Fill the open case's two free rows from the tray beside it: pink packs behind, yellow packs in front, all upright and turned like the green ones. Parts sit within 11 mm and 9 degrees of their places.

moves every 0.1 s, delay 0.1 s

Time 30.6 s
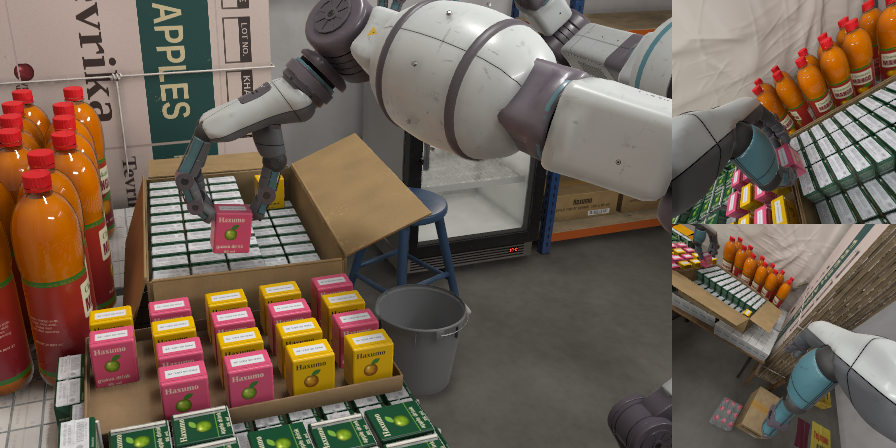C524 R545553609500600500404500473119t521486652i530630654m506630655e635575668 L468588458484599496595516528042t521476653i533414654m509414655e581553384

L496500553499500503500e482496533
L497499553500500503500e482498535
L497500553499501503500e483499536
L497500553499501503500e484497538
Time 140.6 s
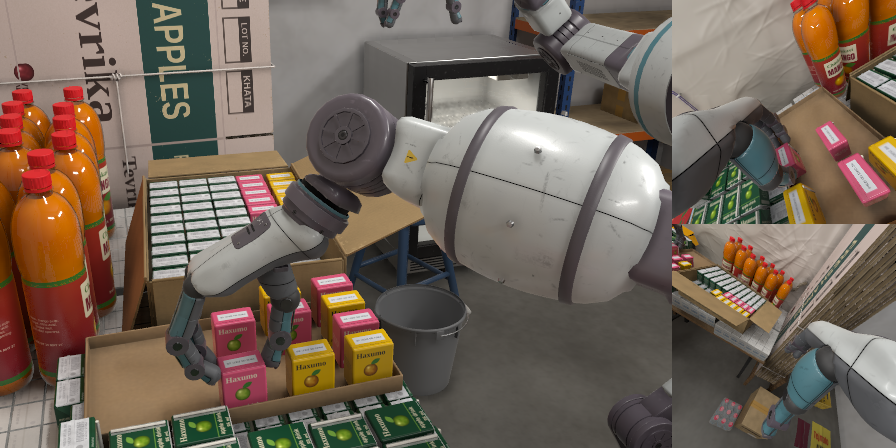C524 R545553609500600500404500473119t521486652i530630654m506630655e635575668 L477608400497600499595503530042t522475653i533412654m509413654e605567355

Li500505499
Lt500490498
L500495500
L500485500
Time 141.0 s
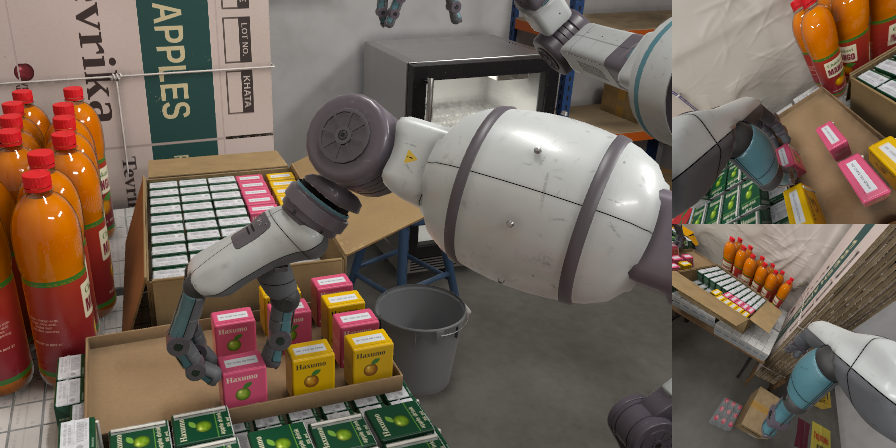C524 R545553609500600500404500473119t521486652i530630654m506630655e635575668 L477608400497600499595503530042t521476653i534413654m509414654e605567355

L500473500
L500464501e498481503
L500462508
L500465520499500502500
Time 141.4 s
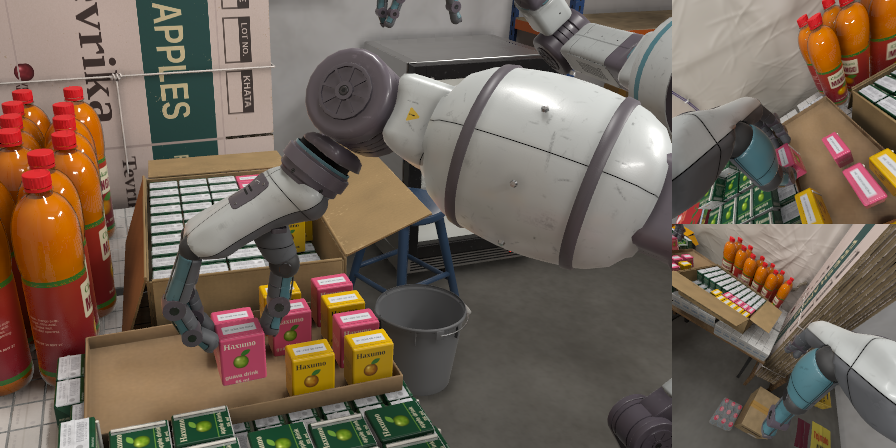C524 R545553609500600500404500473119t521486652i530630654m506630655e635575668 L476596401497600499595504530042t521476653i534413654m509414655e604562355

L499476534499501504500
L499488546499501504500e486494513
L499497552499501504500e482494517
L499499554499501504500e482495518
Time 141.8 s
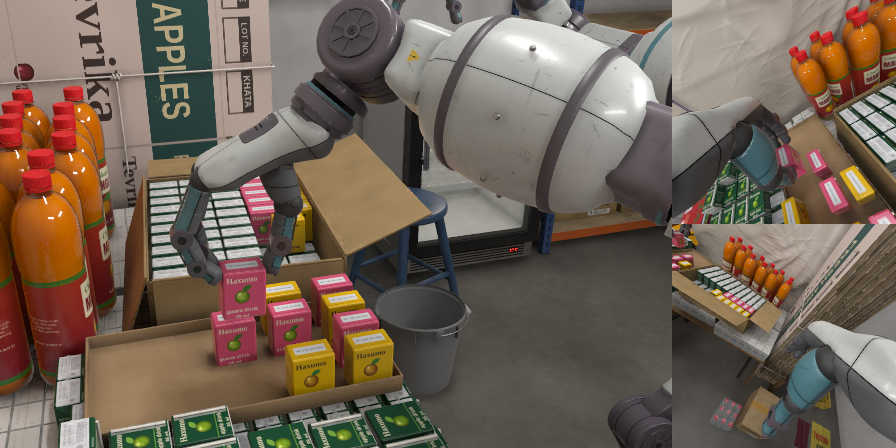C524 R545553609500600500404500473119t521486652i530630654m506630655e635575668 L476588420491600498595510529042t521476653i534413654m509414655e598557361

L499499553498501504500e481496520
L499500553499501504500e480497522
L499501554499501504500e478498525
L499501554499501504500e479499525
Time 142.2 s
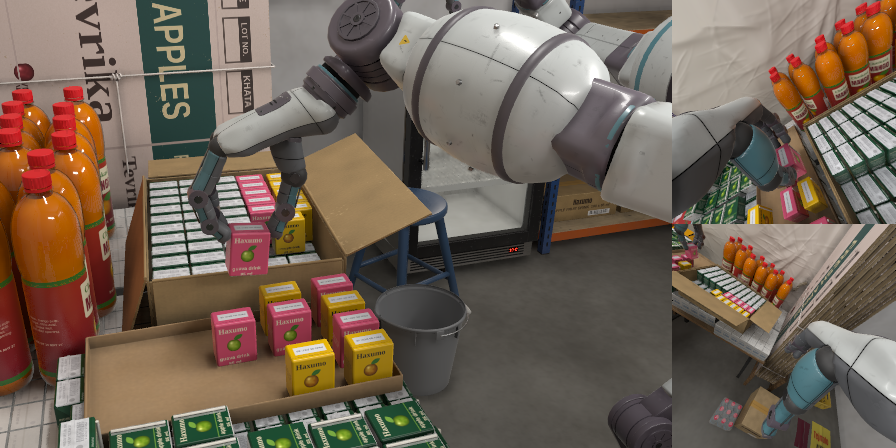C524 R545553609500600500404500473119t521486652i530630654m506630655e635575668 L475587443484599496595516528042t521476653i534413654m509414655e590555371

L499501553499501504500e479498527
L499499553499501504500e479495530
L500499553499501505500e480497530
L500501553499501505500e479500533
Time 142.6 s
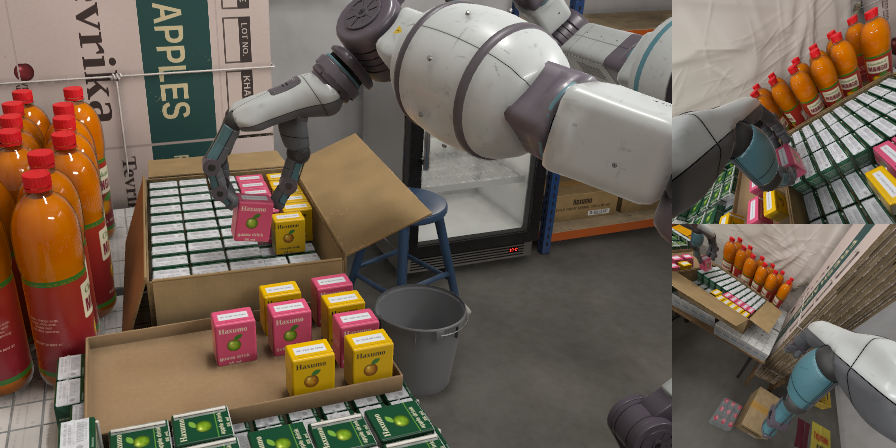C524 R545553609500600500404500473119t521486652i530630654m506630655e635575668 L475587466478597495594523526042t521476653i534413654m509414655e581554384

L499501552499501504500e480500534
L498500549499501504500e482497534
L499503541499501503500e486497529
L500504530499500503500
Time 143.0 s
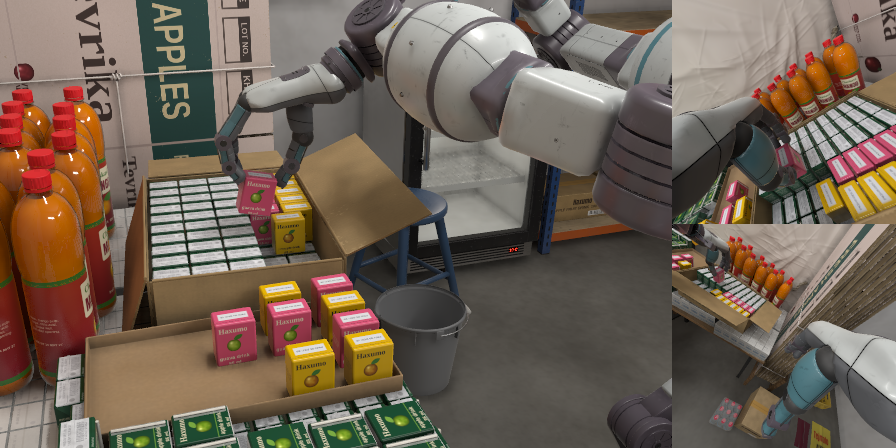C524 R544553609500600500404500473119t521486652i530630654m506630655e635575668 L474588485473596494593528525042t521476653i534413654m509414655e575554395

L501503518
L501503507
hold
hold
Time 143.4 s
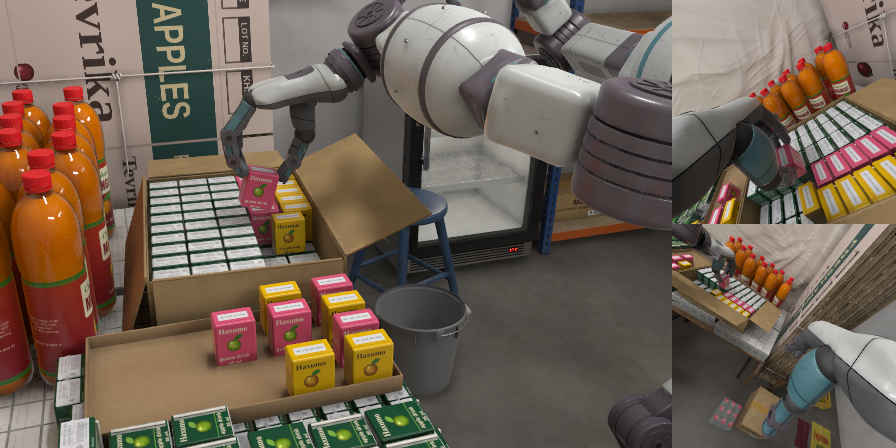C524 R545553609500600500404500473119t521486652i530630654m506630655e636575668 L474589491471595493592530525042t521476653i534413654m509414655e572554401

L500499500
L500505501500501500500
L499514501499502500500
L501517500
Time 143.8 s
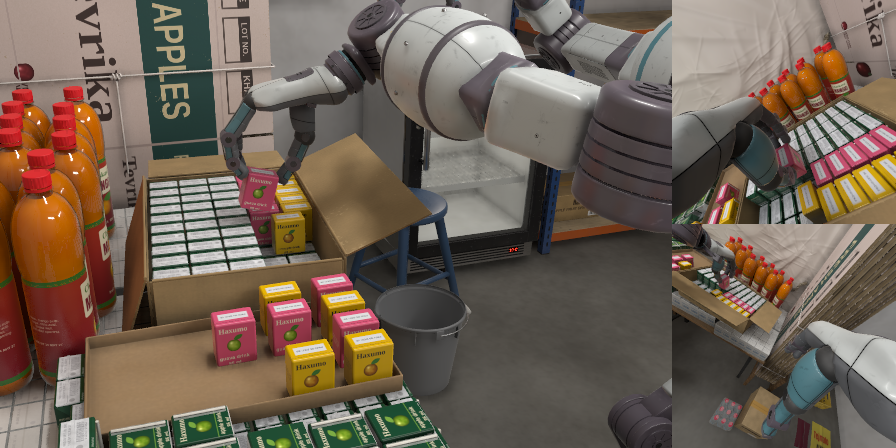C524 R545553609500600500404500473119t521486652i530630654m506630655e636575668 L474592492471595493593530523042t521476653i534413654m509414655e571556401

L505510501
L510503502500500499500
L514500503500500497500e501494499
L508500502501500493500
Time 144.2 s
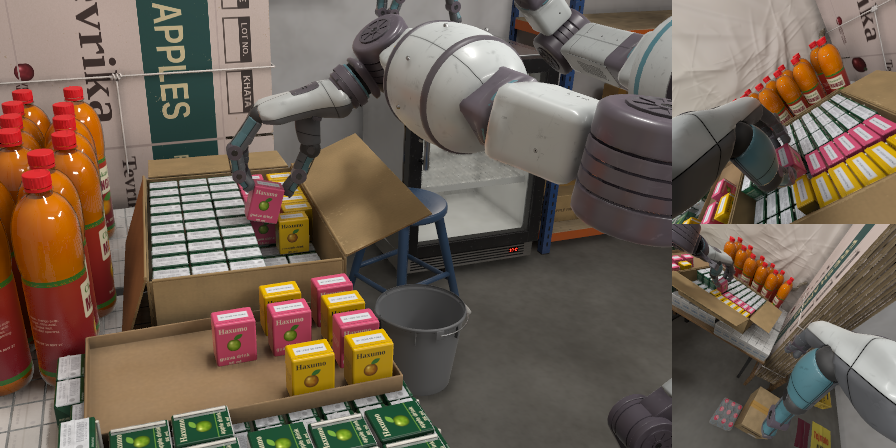C524 R545553609500600500404500473119t521486652i530630654m506630655e635575668 L478595492473596493593528523042t521476653i534413654m509414655e572557400

L496501499503500487500
L488506497504500485500
L488513498504500486500
L492518500503500490500
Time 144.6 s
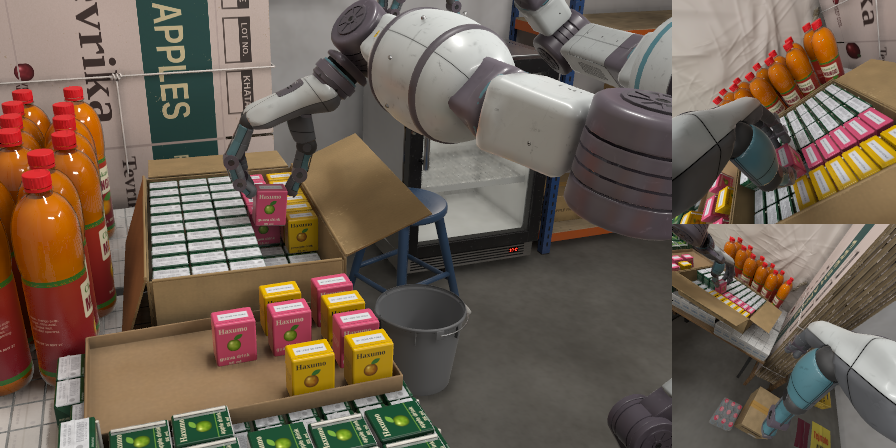C524 R545553609500600500404500473119t521486652i530630654m506630655e635575668 L475598492492600497597508524042t521476653i534413654m509414655e570558404

L495518502
L498514503
L499506502500500500500
L500501501
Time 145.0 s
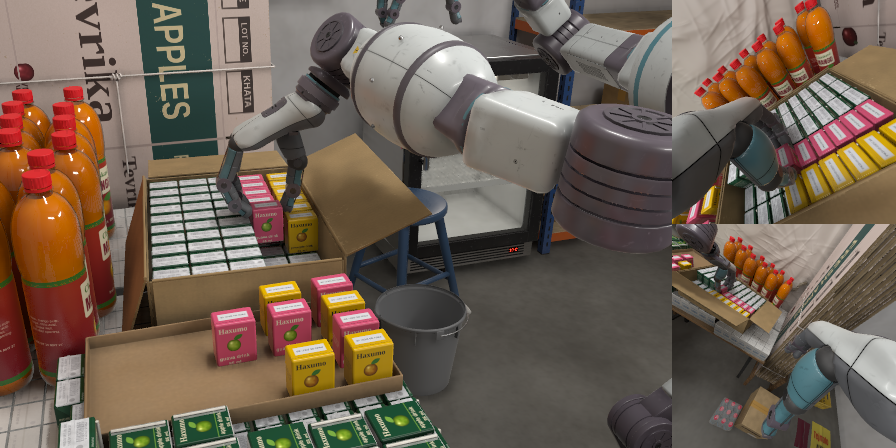C524 R545553609500600500404500473119t521486652i530630654m506630655e635575668 L474604493497600499597504524042t521476653i534413654m509414655e569562406

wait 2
L500500500t500495499i500502499m500503499
Lt501500500i500500501m500501500
Lt500501500i500499500m500499500
Li500499500
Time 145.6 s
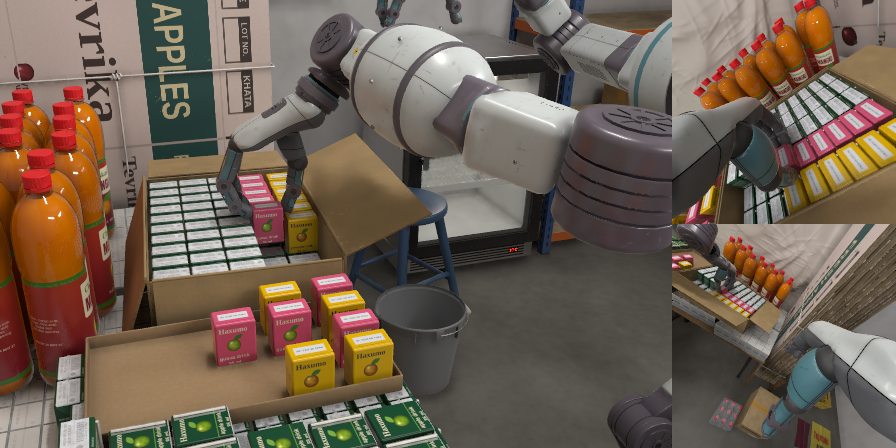C524 R545553609500600500404500473119t521486652i530630654m506630655e635575668 L474604493497600499597504524044t521477653i534412655m509413655e569562406

Lt499500500m500499500
Lt500501500i500499500m500499500
Lt500503500i500495500m500494500
Lt500501500i500495500
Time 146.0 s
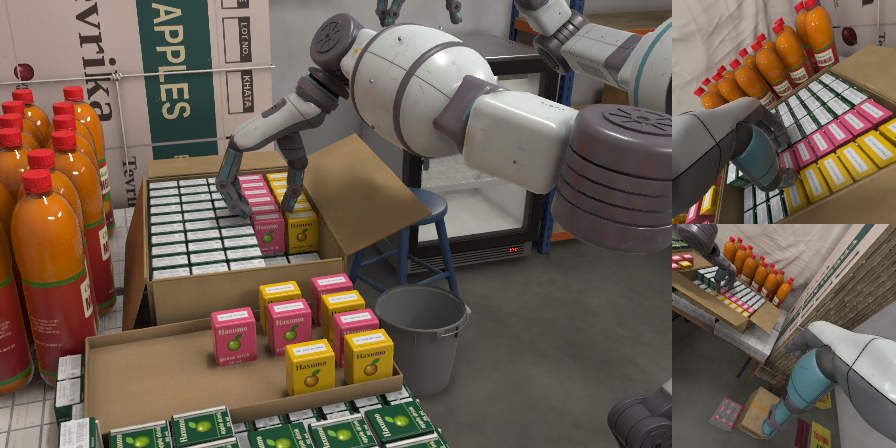C524 R545553609500600500404500473119t521486652i530630654m506630655e635575668 L474604493497600499597504524046t521478653i534412654m509412655e569562406

hold
hold
Lt501499500
hold
L500496500e501494499
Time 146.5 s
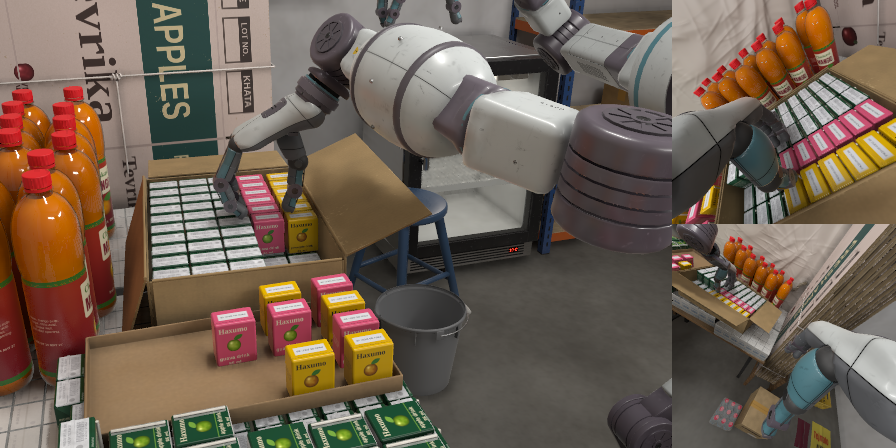C524 R545553609500600500404500473119t521486652i530630654m506630655e635575668 L474604493497600499597504524051t521478653i534407655m509406655e569562406

L500490500
L502485494
L504484483
L507488468500499500500
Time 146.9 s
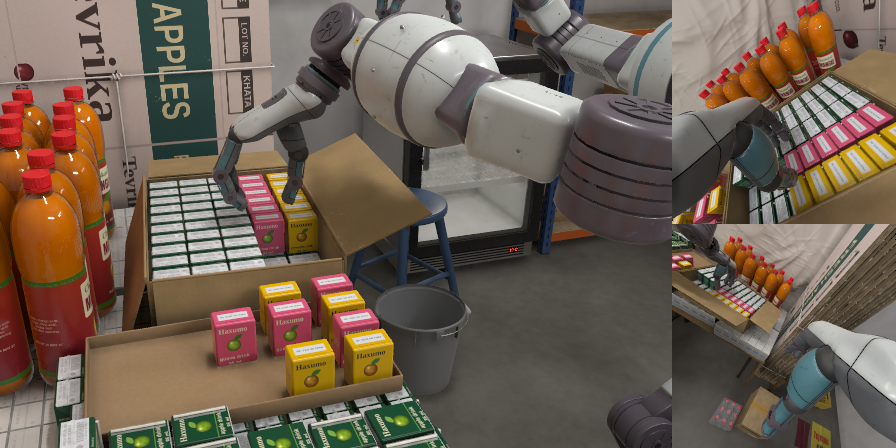C524 R545553609500600500404500473119t521486652i530630654m506630655e635576668 L475599491496600498597504524051t522478653i534407655m509406655e569559405

L511494455e517498463
L513499449501499500500e520500459
L513500448e522502459
L513501449500499499500e524504460
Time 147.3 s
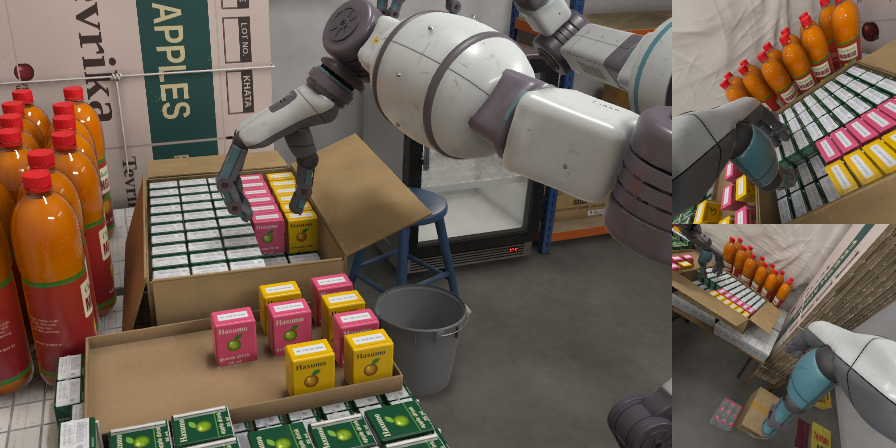C524 R545553609500600500404500473119t521486652i530630654m506630655e635576668 L480597469496600499597504525051t522478653i534407655m509406655e579559386

L512500450500498499500e524503464
L512499450e526503464
L513499449e528501465
L513501448500499499500e529504466
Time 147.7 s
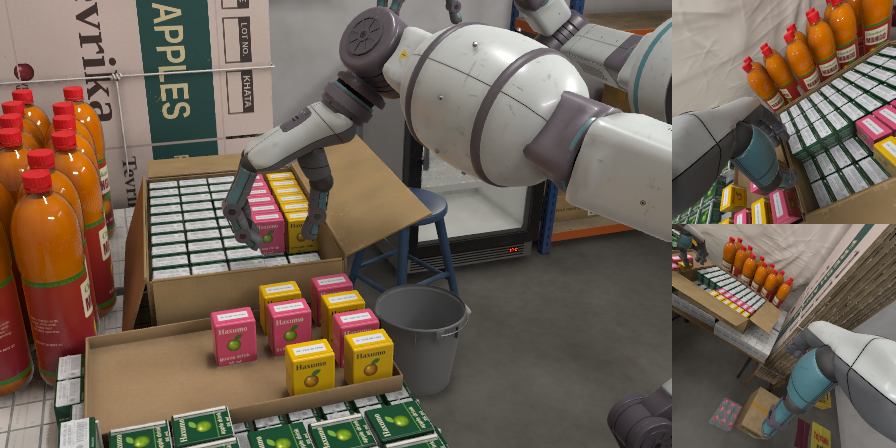C524 R545554609500600500404500473119t521486652i530630654m506630655e635576668 L485597450496600499596504527051t522478653i534407655m509406655e587560374

L512498449e529502469
L513502449500498499500e530505470
L512499449e532502471
L512501451e531502474
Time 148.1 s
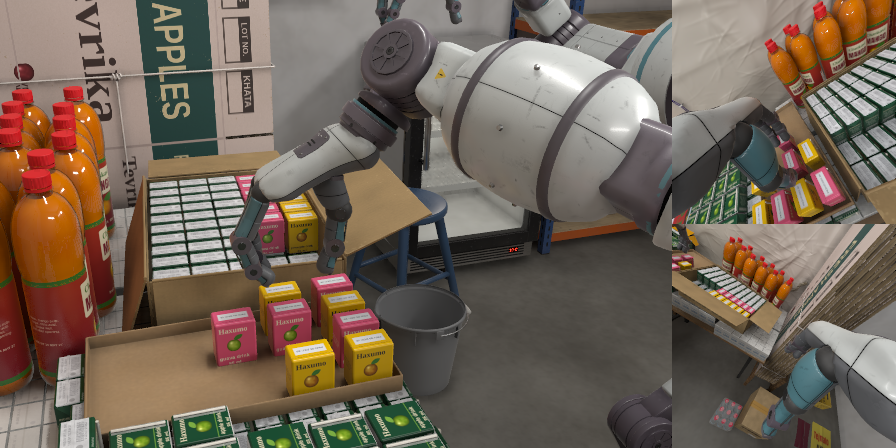C524 R545553609500600500404500473119t521486652i530630654m506630655e635576668 L490597427496600499596504529051t522478653i534407655m509406655e600561359

L512503454500499500500
L510506462
L506510473500499499500
L503508485
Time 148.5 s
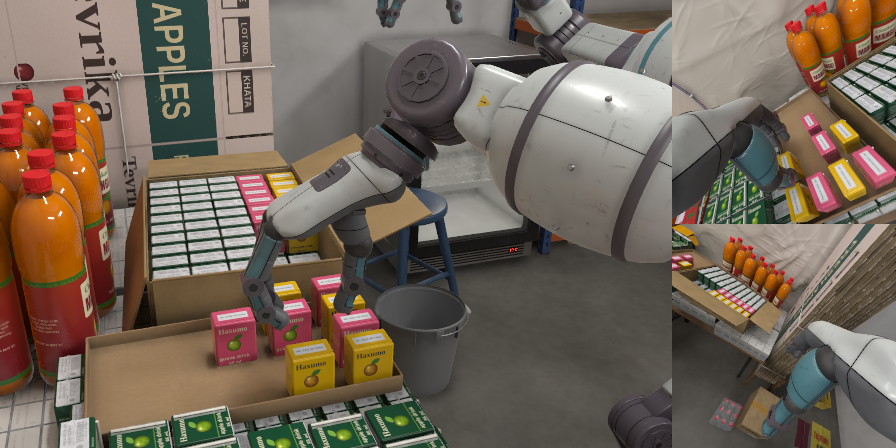C524 R545553609500600500404500473119t521486652i530630654m506630655e636575668 L495599409496600499595504530051t522478653i534407655m509406655e612564349

L501505494
L500501499
hold
hold
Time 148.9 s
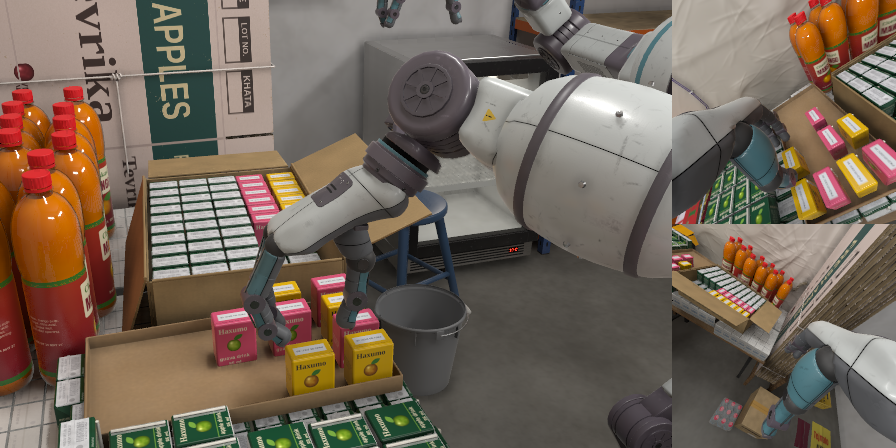C524 R545553609500600500404500473119t521486652i530630654m506630655e636575668 L495600406497600499595503530051t522478653i534407655m509406655e615565348

L496508499
L492515497
L494517498e498504501
L497513499
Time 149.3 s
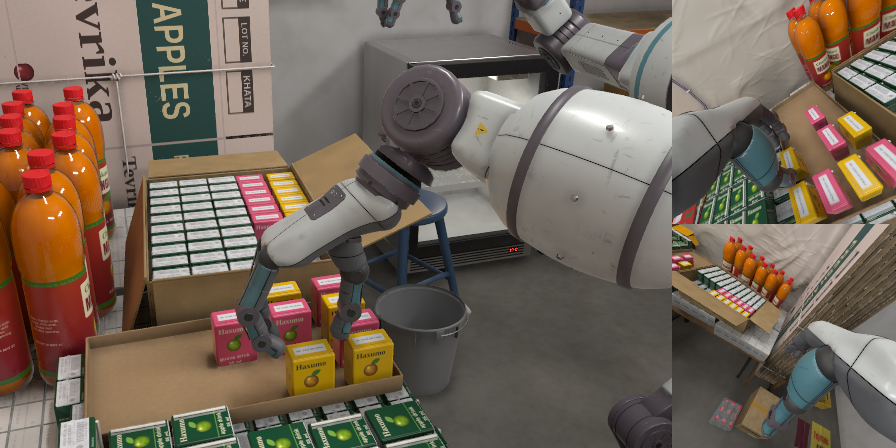C524 R545553609500600500404500473119t521486652i530630654m506630655e635575668 L493605406497600499595503530051t522478653i534407655m509406655e614567348

L498509499
L497507499
L497504499t500499500
hold
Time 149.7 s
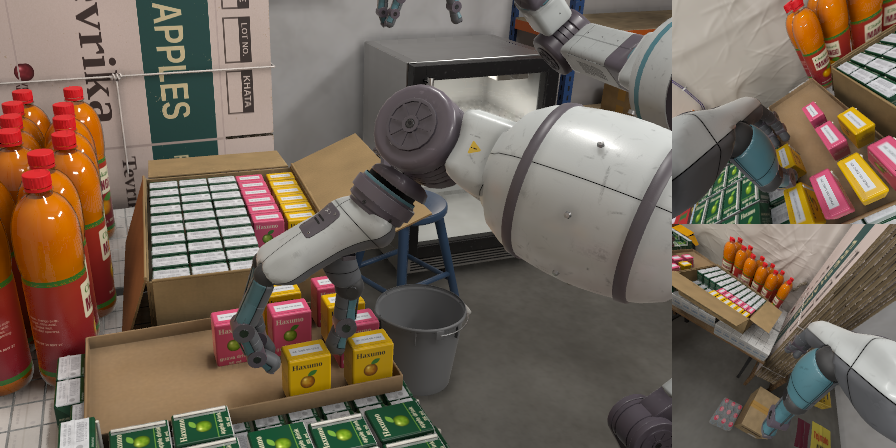C524 R545553609500600500404500473119t521486652i530630654m506630655e635575668 L492608405497600499595503530052t522479653i534407655m509406655e613568348

hold
hold
Li500502500m500502500
Lt499500500i500505500m500505500
Lm500505500
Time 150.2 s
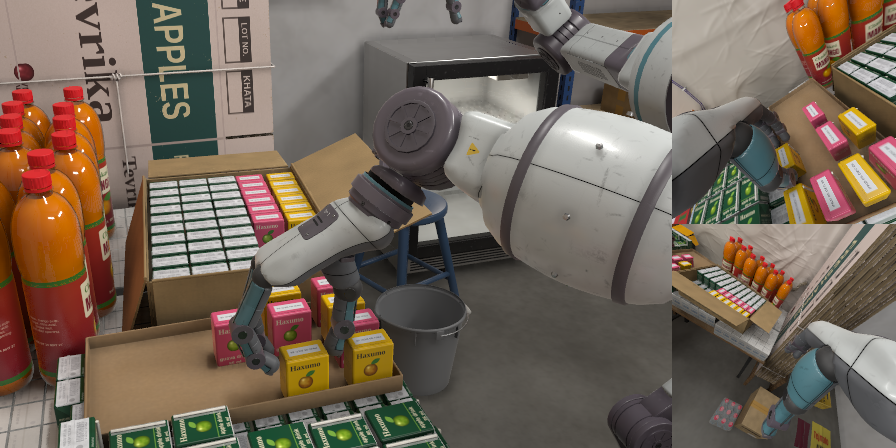C524 R545553609500600500404500473119t521486652i530630654m506630655e635575668 L492608405497600499595503530049t522478653i534409655m509408655e613568348

Li500505500m500505500
Li500505500m500505500
Li500505500m500505500
Lt500498500i499500500m500501500
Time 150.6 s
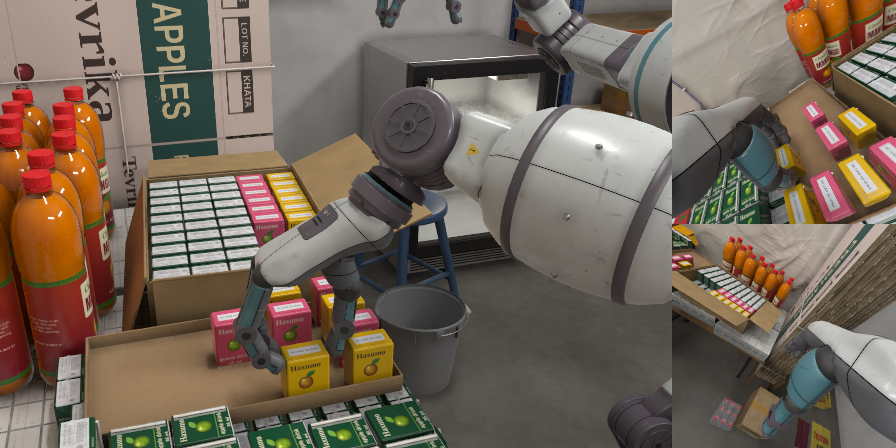C524 R545553609500600500404500473119t521486652i530630654m506630655e635575668 L492608405497600499595503530045t521479653i534414655m509414655e613568348

Lt501493500i499500500m500501499
Lt501490499i500502499m500502498
Lt501489498i500504499m500504498
Lt501491499
Lt500490499i499506499m500506499
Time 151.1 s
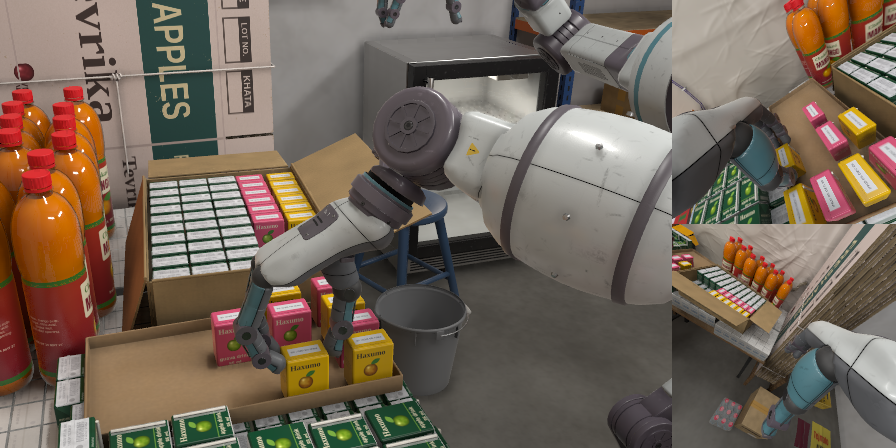C524 R545553609500600500404500473119t521486652i530630654m506630655e635575668 L492608405497600499595503530042t521476653i534413654m509414654e613568348

hold
hold
hold
L500490500
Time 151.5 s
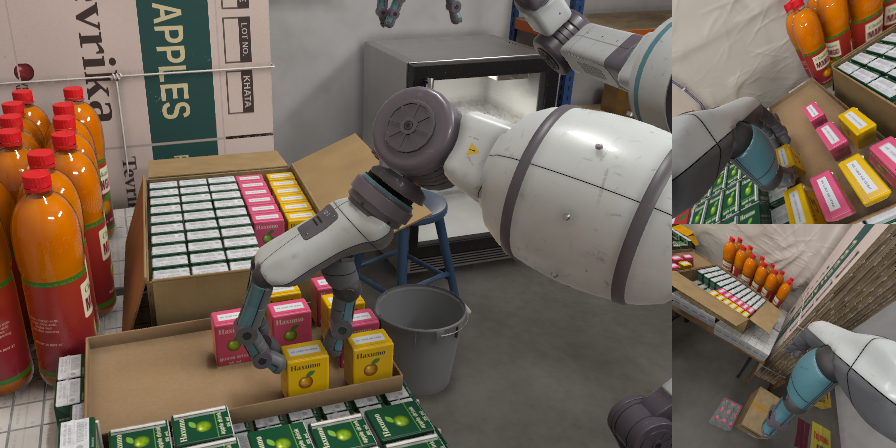C524 R545553609500600500404500473119t521486652i530630654m506630655e635575668 L492608405497600499595503530042t521477653i533414654m509414655e613568348

L500479500
L500468500
L500463503e497483503
L499463514e492480507
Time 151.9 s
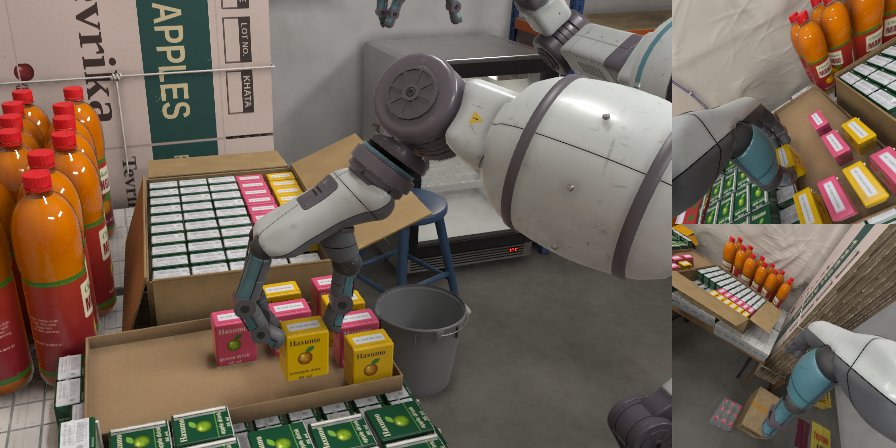C524 R545553609500600500404500473119t521486652i530630654m506630655e635576668 L492596405497600499595503530042t521477653i533414654m509414655e612563349

L497469527e484484513
L495481541500501500500e478488518
L494493549e474491522
L494499552500501500500e473493524
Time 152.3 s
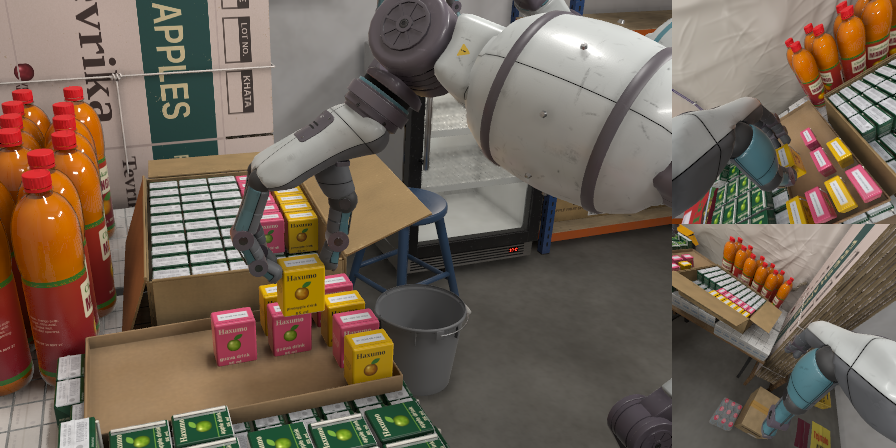C524 R545553609500600500404500473119t521486652i530630654m506630655e635576668 L490587421497600499595503530042t521477653i533414654m509414655e604557356

L495500552500501500500e473496525
L495499553500501500500e473496527
L495500553500502500500e472496530
L494499553e474496530
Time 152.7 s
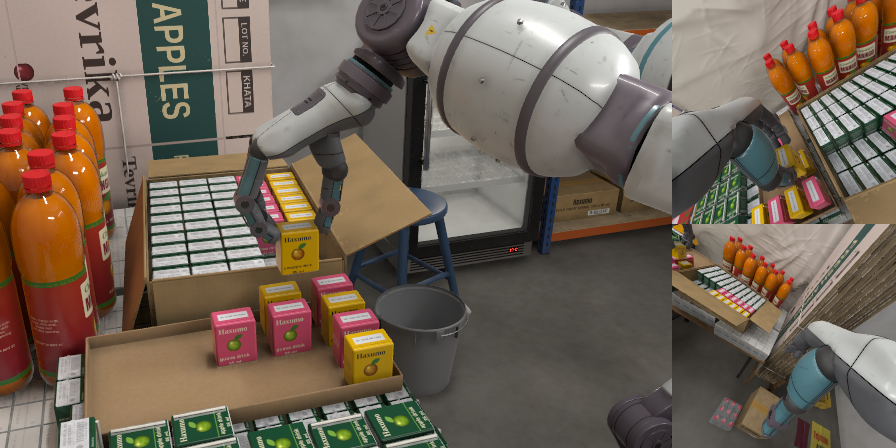C524 R545553609500600500404500473119t521486652i530630654m506630655e635576668 L488587442497600500596503528042t521477653i533414654m509414655e595556365

L494500552500501500500e475496531
L494500552500501500500e475495534
L495499552e477496534
L495500549500501501500e478496535
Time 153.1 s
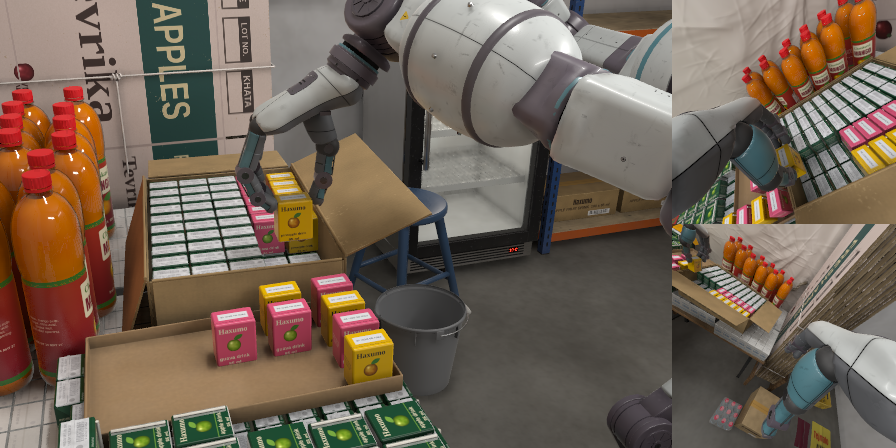C524 R544553609500600500404500473119t521486652i530630654m506630655e635576668 L485587467497600500596503527042t521477653i533414654m509414655e581553383

L496503544500502500500e482497531
L496506534
L498507523
L499507511
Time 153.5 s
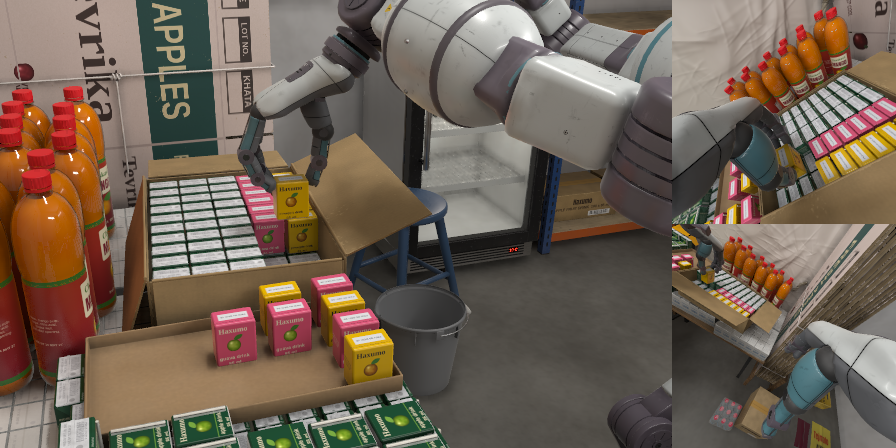C524 R545553609500600500404500473119t521486652i530630654m506630655e635575668 L484589482498600499597503525042t521477653i533414654m509414655e576553393

hold
hold
hold
L500512500
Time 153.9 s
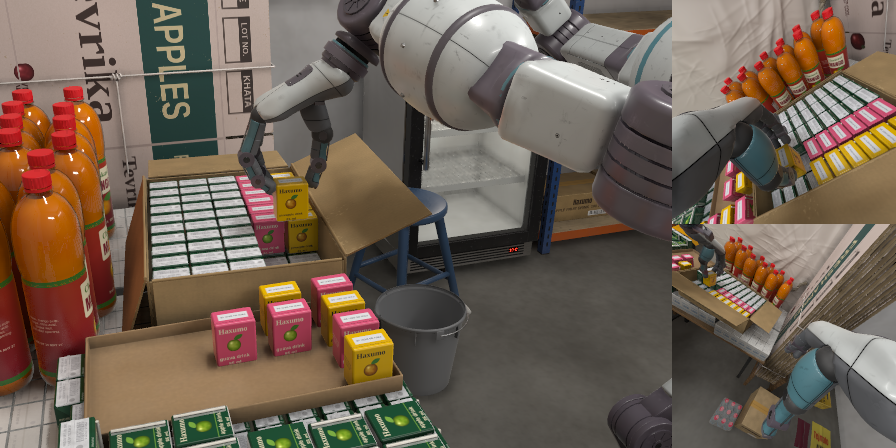C524 R545553609500600500404500473119t521486652i530630654m506630655e635575668 L484590483497600500597503525042t521477653i533414654m509414655e575554395

L500525501501500499500
L500530500e499514498
L500525500500500499500e500510498
L500519503e498508502
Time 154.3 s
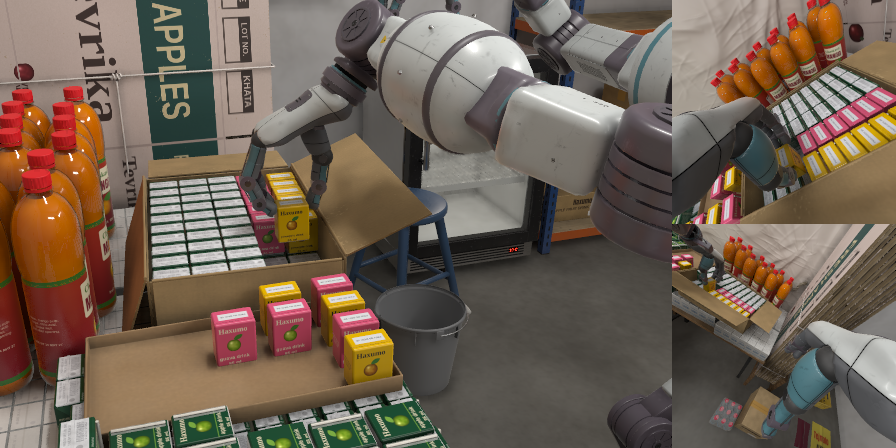C524 R544553609500600500404500473119t521486652i530630654m506630655e635576668 L484600483498600500597502525042t521477653i533414654m509414655e574558394

L499512506
L499505505
hold
hold
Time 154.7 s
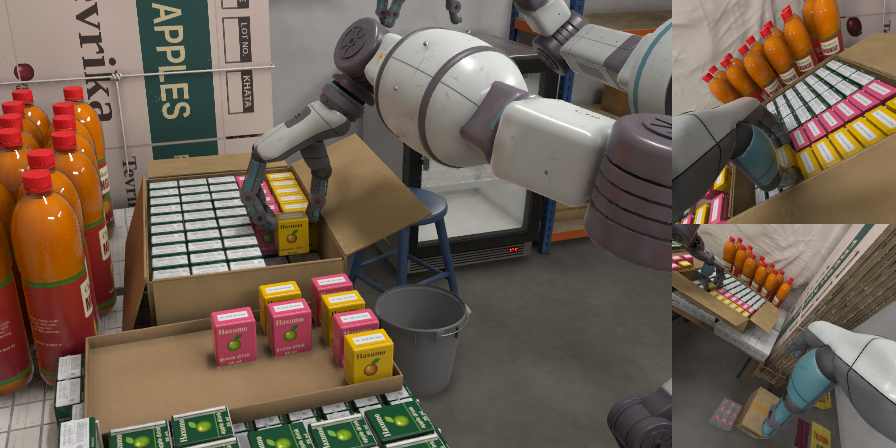C524 R545553609500600500404500473119t521486652i530630654m506630655e635576668 L484605485499600500597501525042t521477653i533414654m509414655e573561395

hold
Lt500495499i500502499m500502499
Lt499500500i500501500m500501500
Lt500501500i500499500m500499500
L500500500
Lt501500500i500499500m500499500
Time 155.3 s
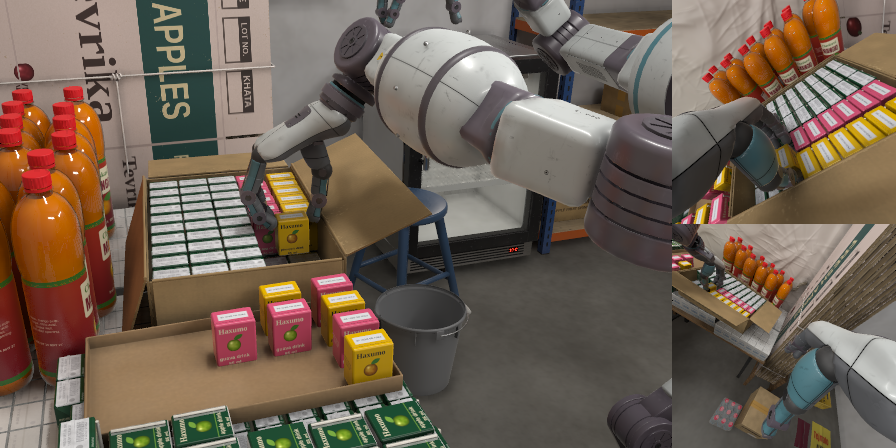C524 R545553609500600500404500473119t521486652i530630654m506630655e635576668 L484605485499600500597501525044t520479653i533414655m509414655e573561395

Lt500501500i500498500m500499500
Lt500503500i500493500m500493500
Lt500501500
Lt501499500
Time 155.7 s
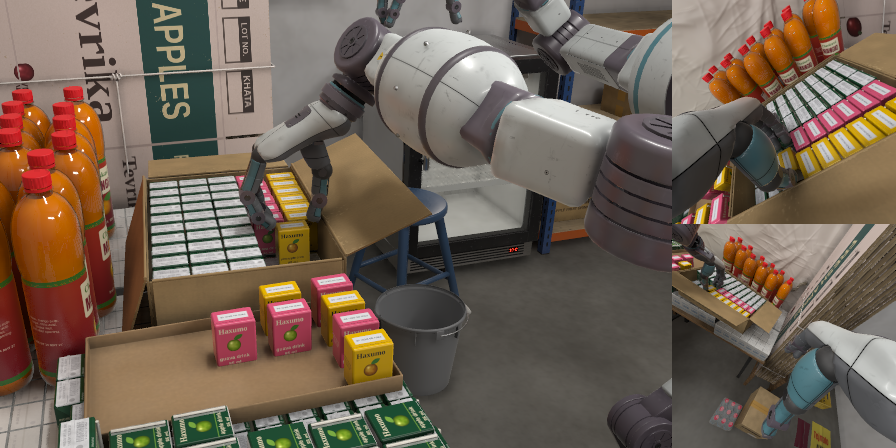C524 R545553609500600500404500473119t521486652i530630654m506630655e635576668 L484605485499600500597501525049t521480653i533410655m509411655e573561395

hold
hold
Lt500499500
L500496500
L500490500
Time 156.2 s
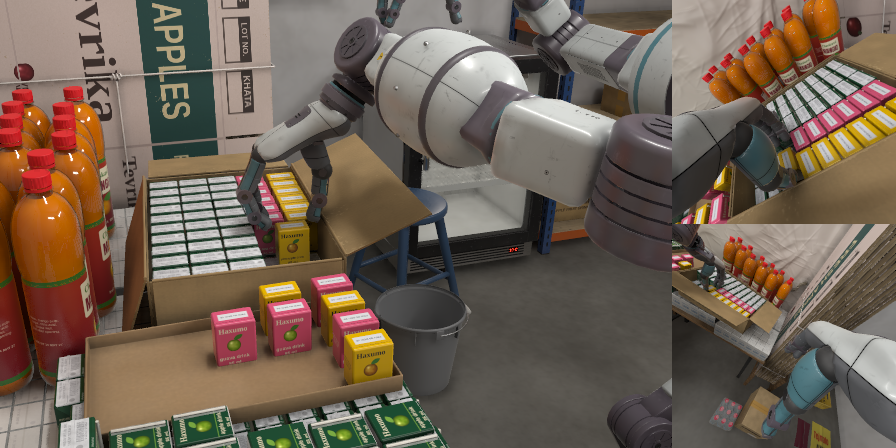C524 R545553609500600500404500473119t521486652i530630654m506630655e635576668 L484604485499600500597501525052t521479653i533406655m509406655e573561395

L499485494500499500500
L498483484
L495486471
L493493458500499501500e514497475
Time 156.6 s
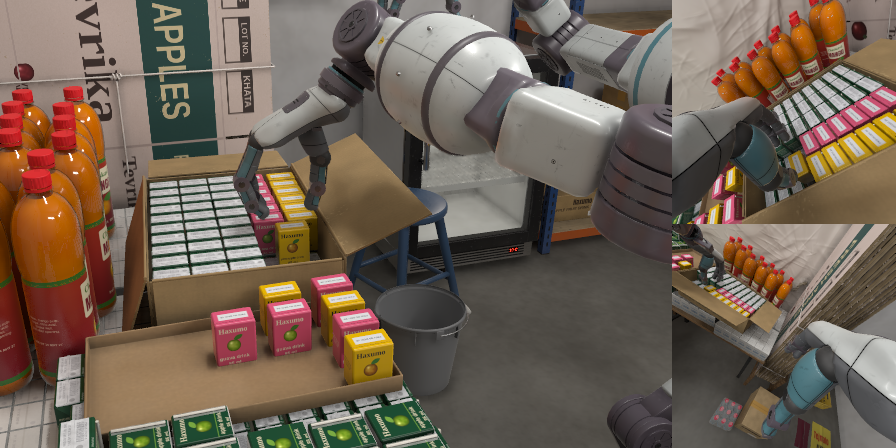C524 R545553609500600500404500473119t521486652i530630654m506630655e635576668 L483598481499600500597501526052t521478653i533406655m509406655e574559394

L492498451e517499471
L491499449500499500500e517501472
L491500450500498500500e517503474
L492501450e517504475
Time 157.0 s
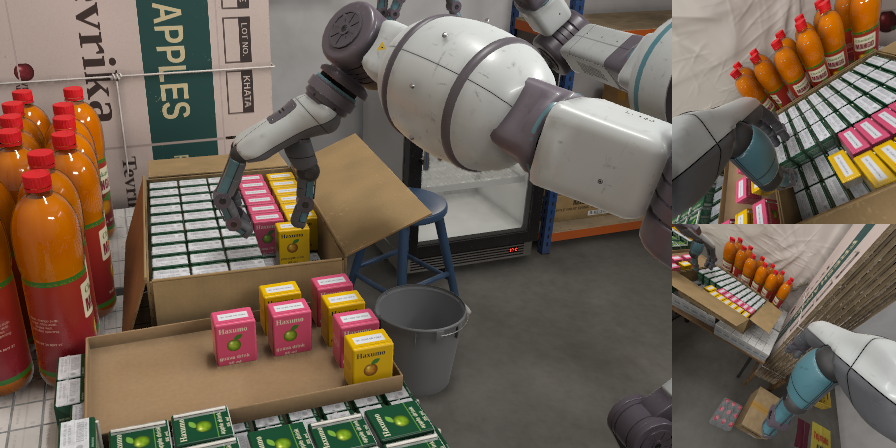C524 R545553609500600500404500473119t521486652i530630654m506630655e635576668 L479597457498600500596502528052t521478653i533406655m509406655e583559380

L492500450e518502476
L492501450500499500500
L491500451500498501500
L492503454
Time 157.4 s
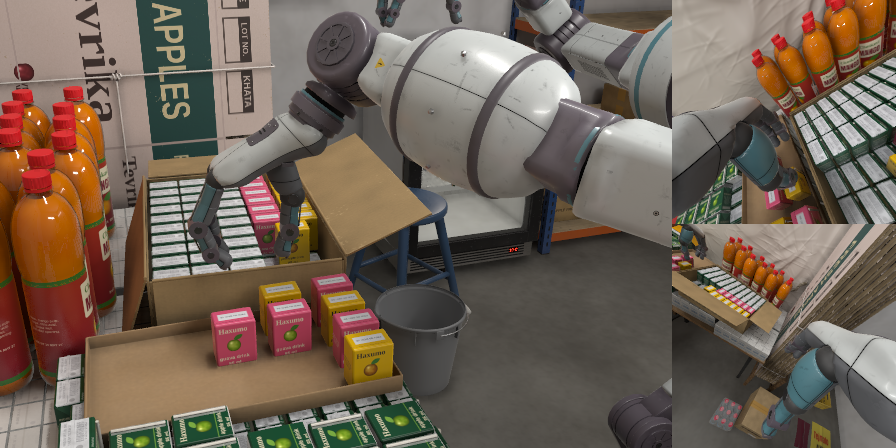C524 R545553609500600500404500473119t521486652i530630654m506630655e636575668 L475597436498600500596502529052t521478653i533406655m509406655e590561370

L493505463
L496509474e508504490
L498509486e505502494
L499504494499499501500
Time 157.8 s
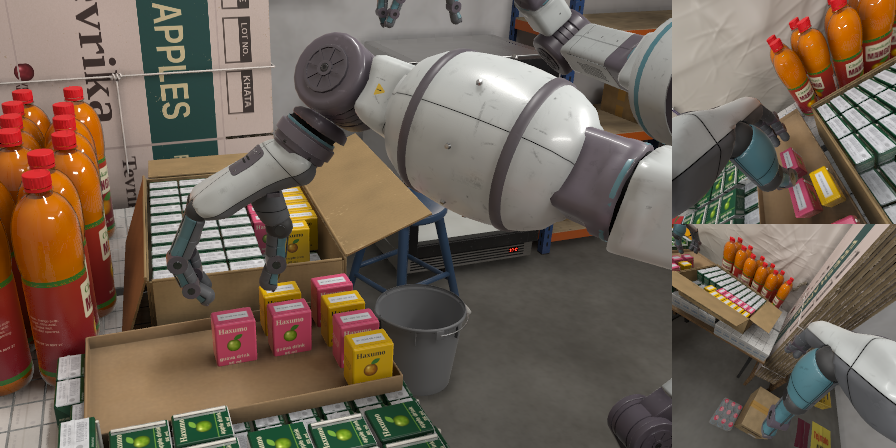C524 R545553609500600500404500473119t521486652i530630654m506630655e635576668 L473601423498600500595502530052t521478653i533406655m509406655e594563365

hold
hold
hold
L496509499
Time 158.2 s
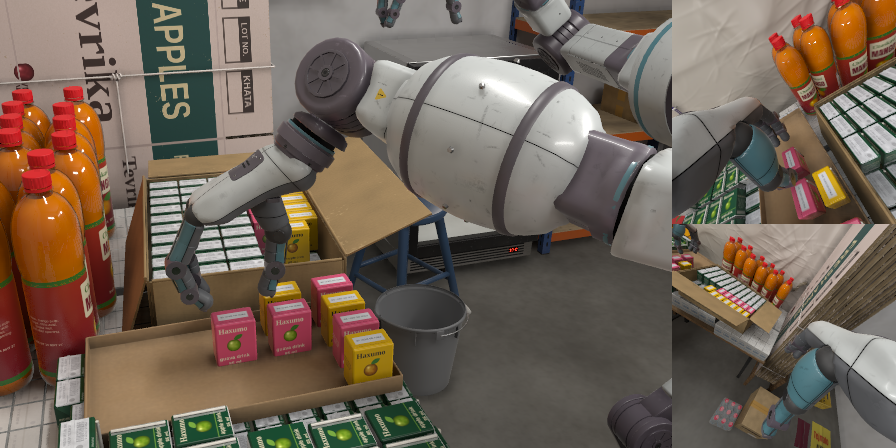C524 R545553609500600500404500473119t521486652i530630654m506630655e635576668 L473600423497600499595504531052t521478653i533406655m509406655e594563365

L492516497
L494517498
L497513499
L498510500500500500500
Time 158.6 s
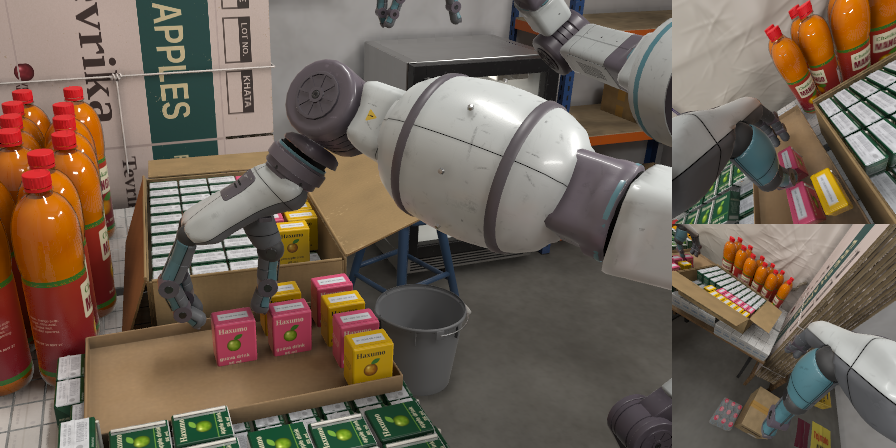C524 R544553609500600500404500473119t521486652i530630654m506630655e635576668 L471607422497600499595503531052t521478653i533406655m509406655e593566366

L496507499
L497504499
hold
hold
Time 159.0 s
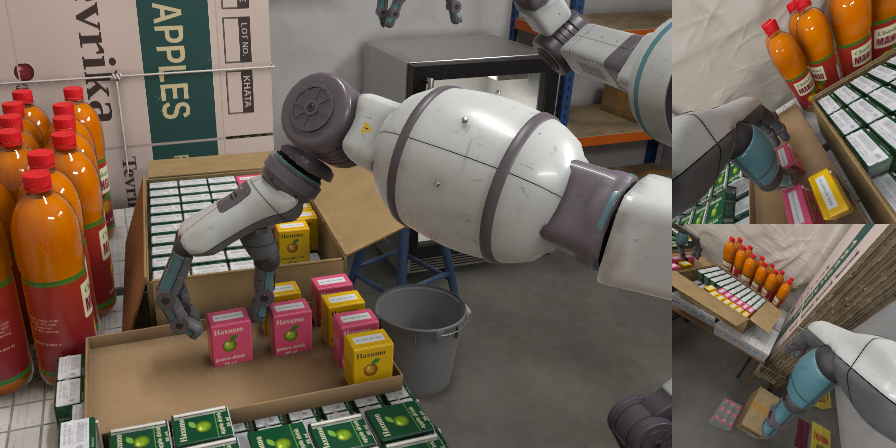C524 R545553609500600500404500473119t521486652i530630654m506630655e635576668 L470609422497600499595503531052t521479653i533406655m509406655e592567367

hold
Li500503500m500504500
Li500505500m500506500
hold
Li500505500m500506500
